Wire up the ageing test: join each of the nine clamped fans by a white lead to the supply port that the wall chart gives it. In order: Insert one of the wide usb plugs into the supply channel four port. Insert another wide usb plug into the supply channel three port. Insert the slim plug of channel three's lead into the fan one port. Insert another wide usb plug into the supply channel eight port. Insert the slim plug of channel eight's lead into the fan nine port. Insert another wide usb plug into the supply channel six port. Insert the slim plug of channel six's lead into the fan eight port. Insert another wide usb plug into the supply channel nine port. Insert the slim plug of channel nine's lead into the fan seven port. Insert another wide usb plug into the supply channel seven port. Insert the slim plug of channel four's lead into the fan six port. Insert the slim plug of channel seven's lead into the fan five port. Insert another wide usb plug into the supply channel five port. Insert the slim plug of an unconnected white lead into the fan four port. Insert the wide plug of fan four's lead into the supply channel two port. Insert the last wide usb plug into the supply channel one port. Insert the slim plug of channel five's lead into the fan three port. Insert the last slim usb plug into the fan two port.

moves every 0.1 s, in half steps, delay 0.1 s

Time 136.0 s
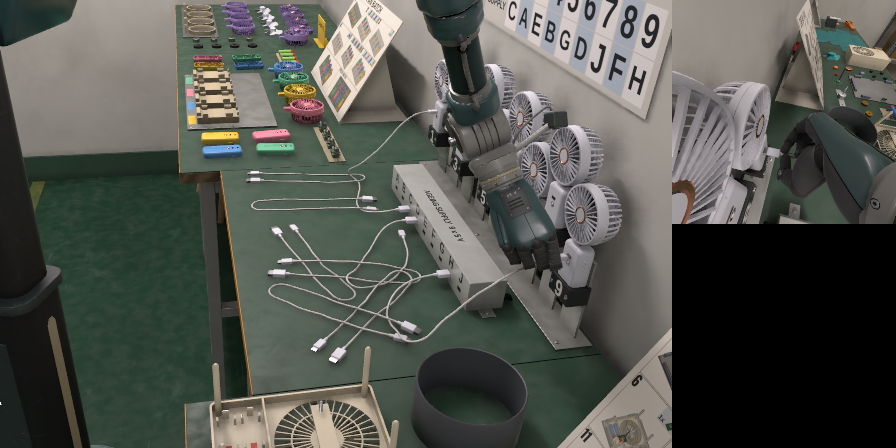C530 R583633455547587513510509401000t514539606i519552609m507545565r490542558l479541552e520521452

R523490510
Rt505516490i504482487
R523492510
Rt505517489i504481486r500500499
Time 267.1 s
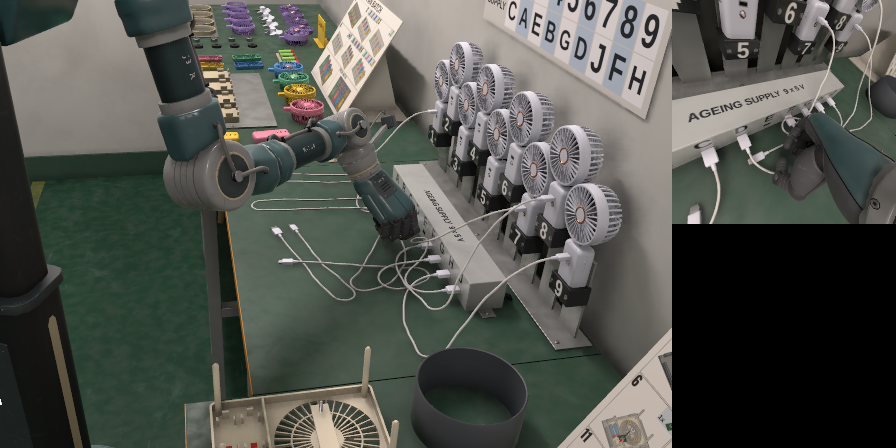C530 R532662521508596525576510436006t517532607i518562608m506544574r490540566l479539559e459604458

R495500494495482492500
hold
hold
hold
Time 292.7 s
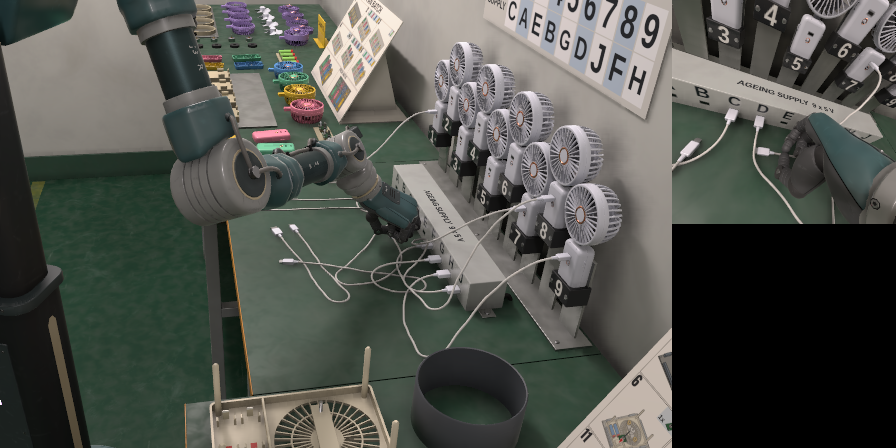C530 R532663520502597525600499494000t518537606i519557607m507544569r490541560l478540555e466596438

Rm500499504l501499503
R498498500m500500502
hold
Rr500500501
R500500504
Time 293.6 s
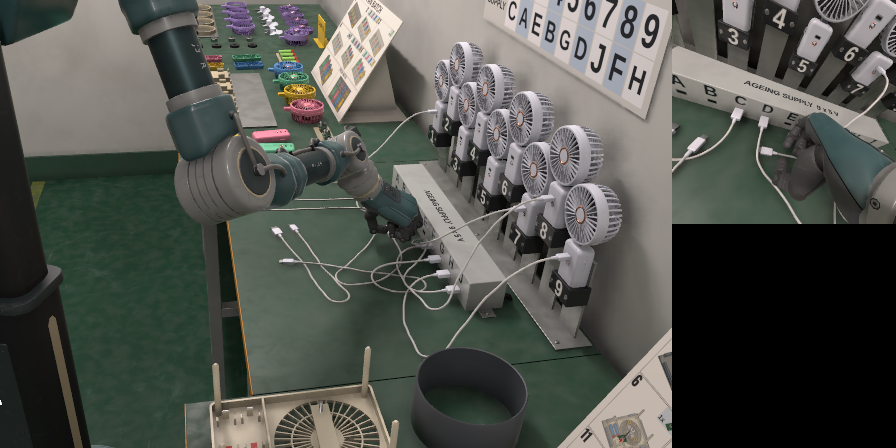C530 R532663521501597525600499498006t517532606i518562608m506543574r490540566l479539559e467595437

R499502508
R499502508500498498500
R499504510
R501506506500498500500e512498505
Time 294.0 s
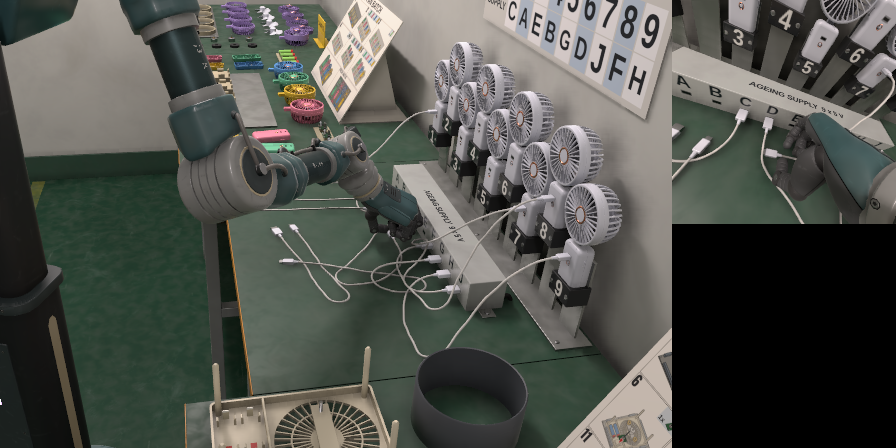C530 R532664523501597525600499500006t517532606i518562608m506543574r490540566l479539559e468596439

R502506500e512496501
R502508496
R502508496
R502506498
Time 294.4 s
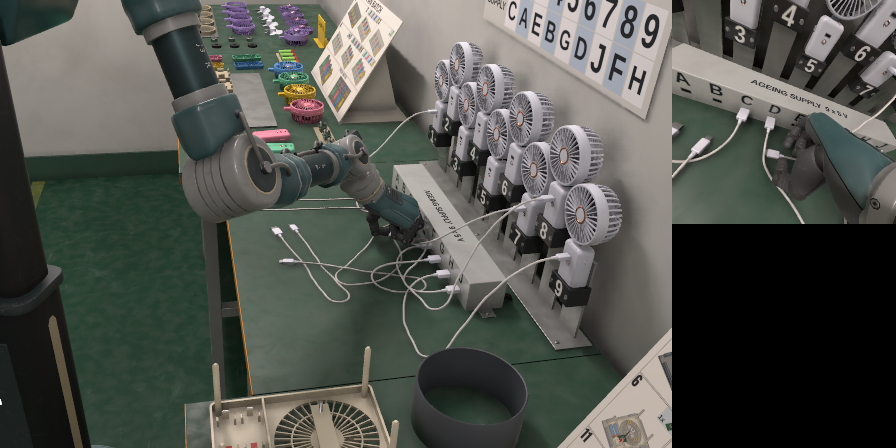C530 R533666523501597524600499501006t517532606i518562608m506543574r490540566l479539559e469596440

R502506498
R502508498
R502506496
R502506496
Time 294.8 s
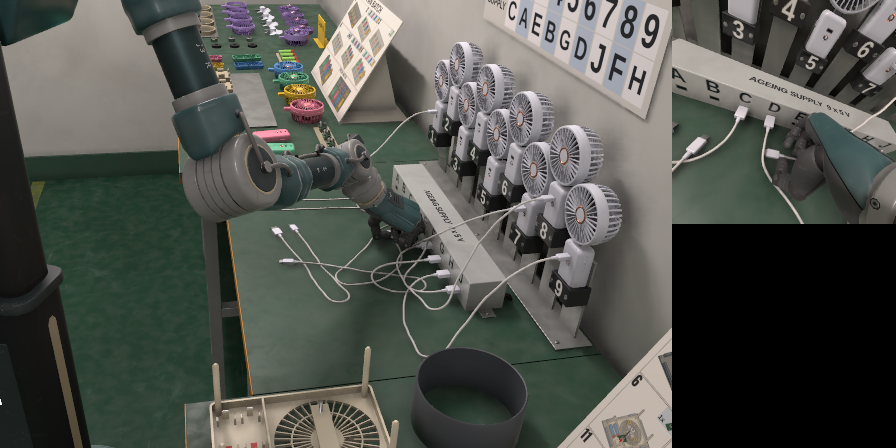C530 R534667523501597524600499501006t517532606i518562608m506543574r490540566l479539559e469596440

R504506496
R498496502
R498496502i499501501
Rr499501500
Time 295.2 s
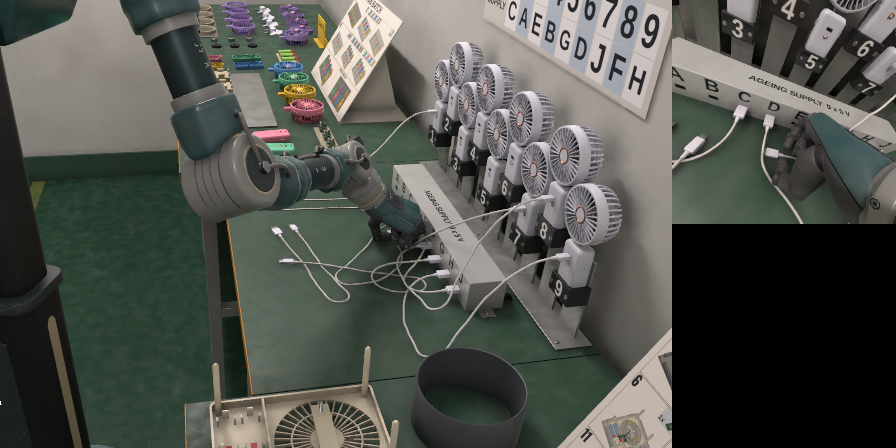C530 R534667523501597525600499501006t517532606i518562607m506543574r490540566l479539559e469596441

hold
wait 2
R500502500
R500504500i500501499r501500500
R498504500
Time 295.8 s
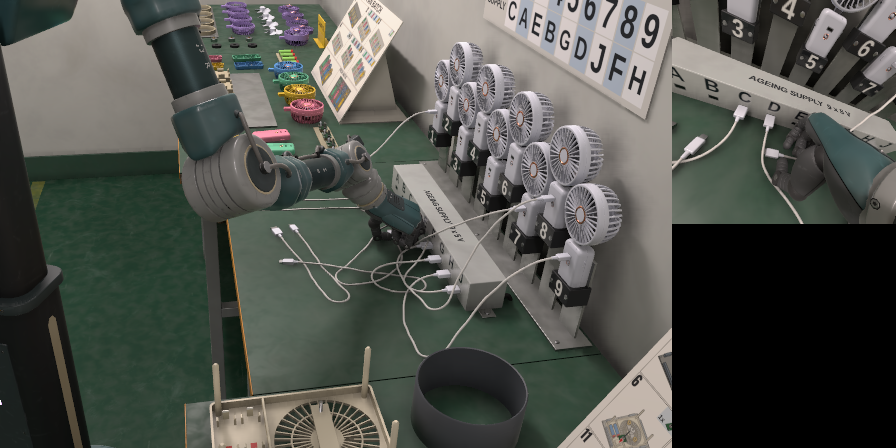C530 R534668523501597525600499501006t517532606i518562608m506543574r490541566l479539559e469596441

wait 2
R500504500t500500501
R500506500
hold
Ri499501501r499499500
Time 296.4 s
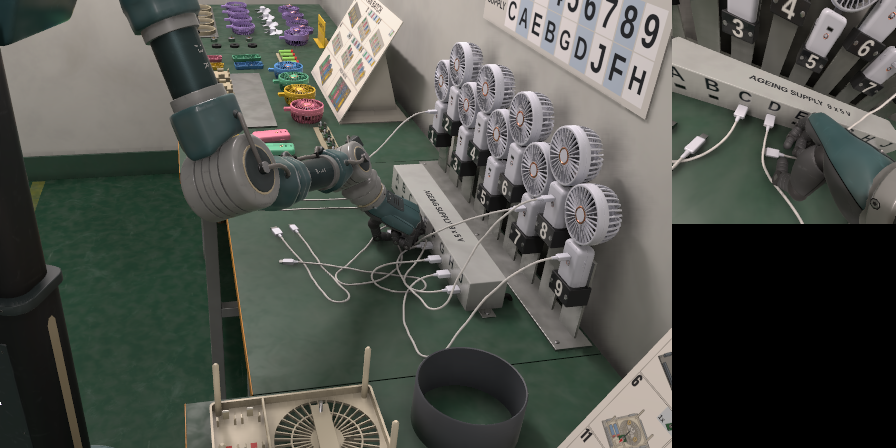C530 R534668523501597525600499501006t517532606i518562607m506543574r491541566l479539559e469596441

hold
Rt500499502
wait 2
R500510500
R500512500r500501499
hold
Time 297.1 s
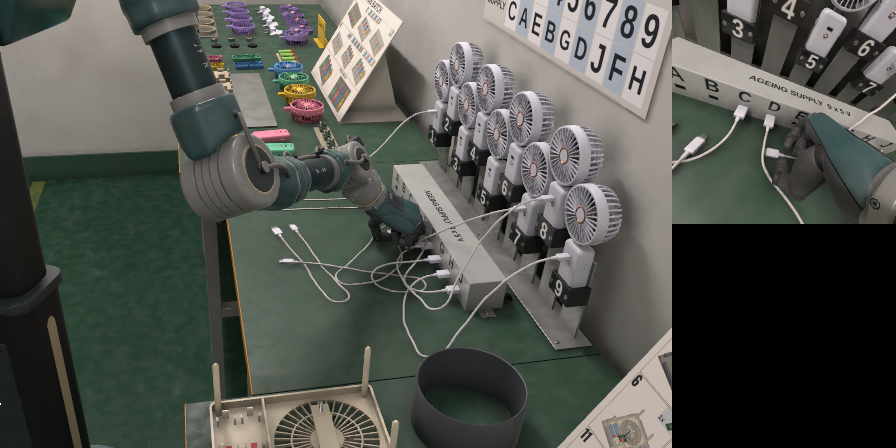C530 R534668523501597525600499501006t517532606i518562608m506543574r490540566l479539559e469596441

hold
R498514500r501500500
R498516500
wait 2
Rt500504501i500496500
Ri501495500
hold
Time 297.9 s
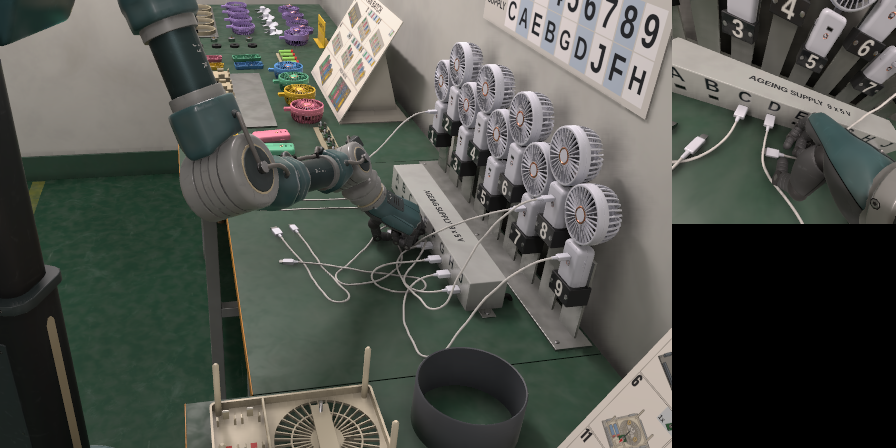C530 R534668523501597525600499501006t517532606i518562608m506543574r491540566l479539559e469596441

R498516498t500503501i501495501
Ri500496501
Rt499502501i500496501
Rt499503501i500495500r499500501
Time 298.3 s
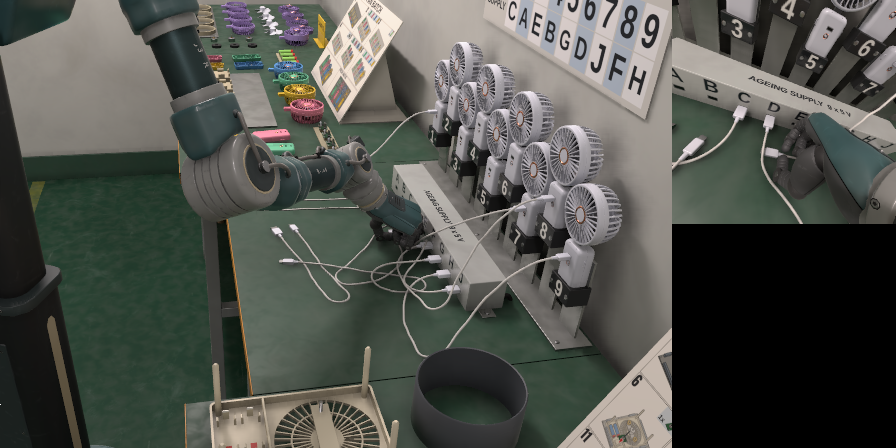C530 R535668523501597525600499501000t518535606i519555608m506543574r491540566l479539559e469596441

hold
Rt499503501i500496500
Rt500502499i501497498
Rt501512494i502489493m500500497r500500497l500501498
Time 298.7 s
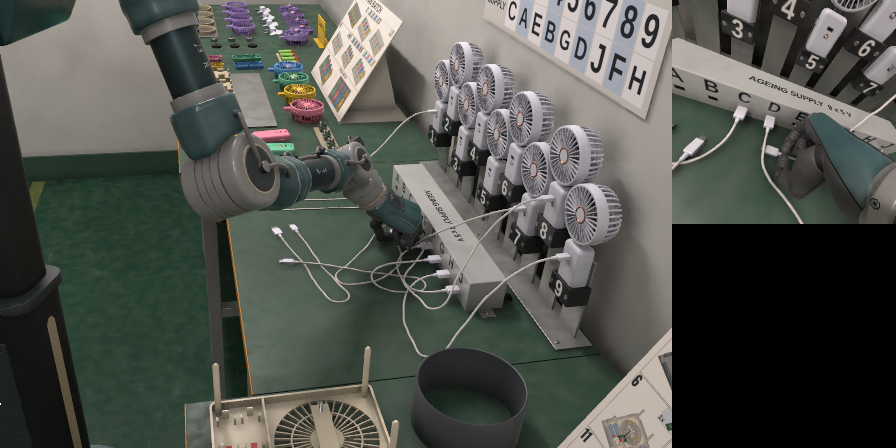C530 R534668523501597525600499501000t518537606i519552608m506543574r490540566l479539559e469596441

Rt502520488i504482487l501500497
R496512498t502522486i504480485m500500497r500500497l501500497
R496510496m500500497r500500497l501500498
R495508492t503522485i505480484m500500497r500500497l500500498
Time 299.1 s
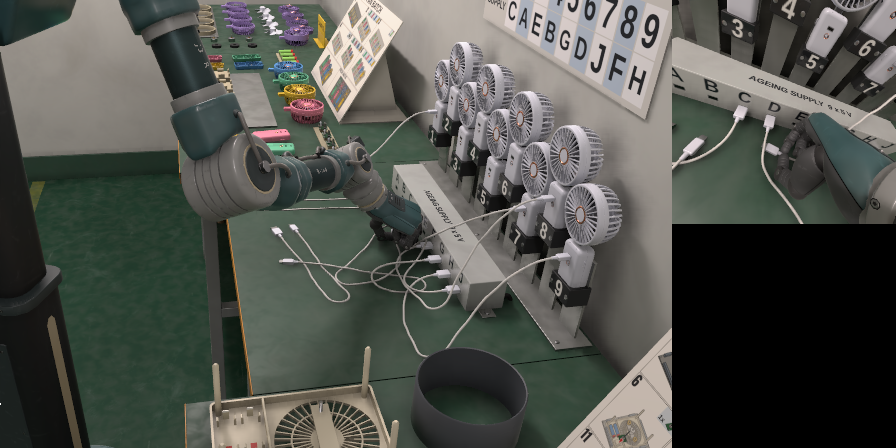C530 R534668523501597525600499501000t518537605i519551607m506543571r490540563l479539556e469596441

R495504488t503523485m500500497r500500497l500500498
R495502486
R495496486i505479483m500500497r500501497l500501498
R495494490
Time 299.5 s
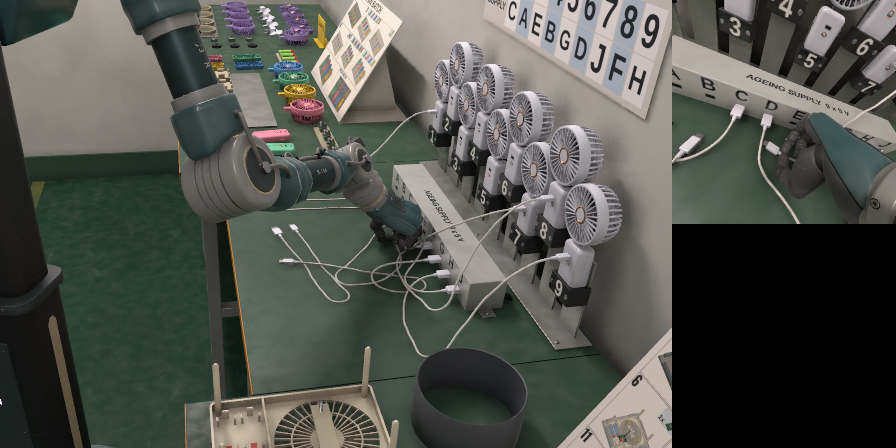C530 R534668521501597525600499501000t518538606i519551608m506544567r490540560l479539554e469596440

Rt503522485i505480484m500500497r500501498l500501498
Rt502518488i504483487m500500497r500501498l500501498
R498500500t501514492i503486491r500501498l500501498
Rt501512493i502488492m500501498
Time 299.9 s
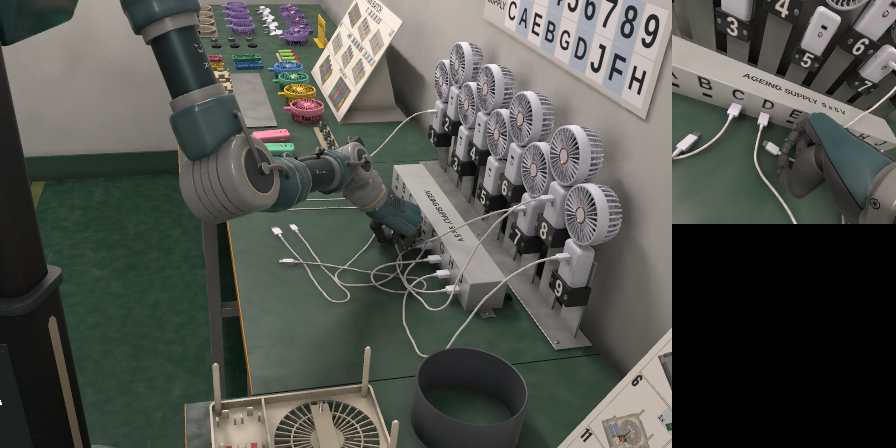C530 R534667520501597524600499501000t518538606i519551608m506544563r490541557l478541551e468596439

Rr500501499l500501499
Ri502488492m500501500r500502499
R498500502
hold
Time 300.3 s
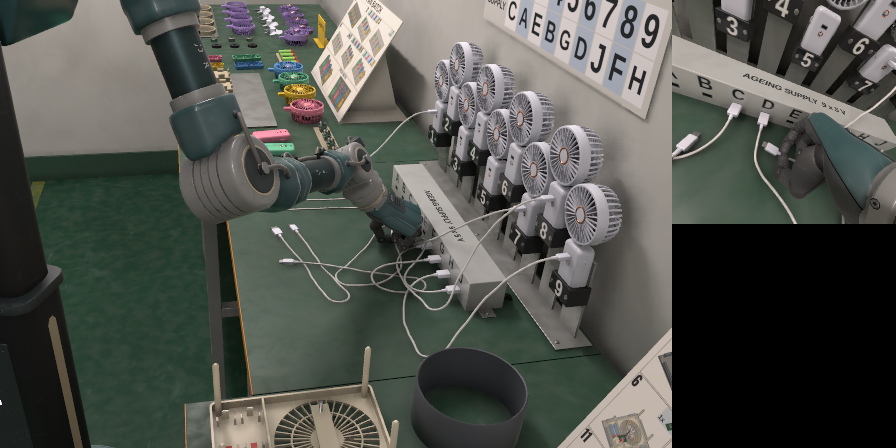C530 R534667520501597524600499501000t518538607i520551608m506545562r490543555l478542550e468596439

hold
hold
R498490500
R498478500
R498462500500502500500
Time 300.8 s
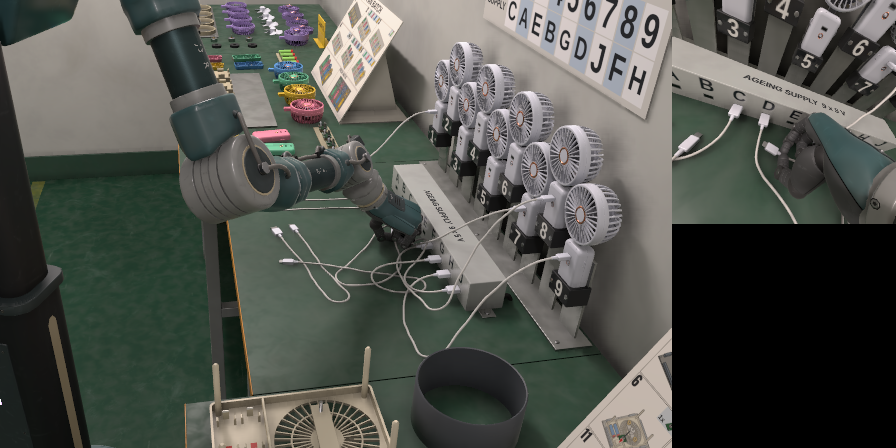C530 R534666521501597525600499501000t518538607i520551608m506545563r490543555l478542550e469596439

R498452498502506500500
R499440490506524501500e493500491
R498432482510544503500
R498432476512560501500t501514492i502487491l501500501
